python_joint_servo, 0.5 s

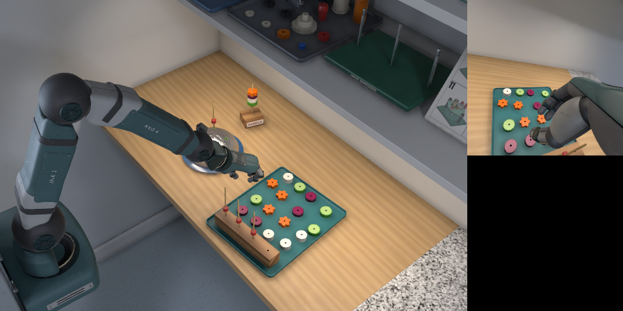R joints 8 15 123 1 31, 587 -46 196, 17 29 -94, 84 -54 -1, 24, tips 15 28 124, 21 66 126, 4 66 125. Torso joints 676. Camera -37 -920 1316, 40 59 -70, 82 -57 -1
arm.servo_j([0.144, 0.270, 2.138, 0.021, 0.537])
arm.gripper.move(0.024)
arm.move_thumb(0.015, 0.028, 0.124)
arm.move_index(0.021, 0.066, 0.126)
arm.move_middle(0.004, 0.066, 0.125)
torso.move(0.676)

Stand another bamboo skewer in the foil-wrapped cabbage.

arm.servo_j([0.334, 0.252, 2.184, 0.001, 0.538])
arm.gripper.move(0.023)
arm.move_middle(0.004, 0.067, 0.126)
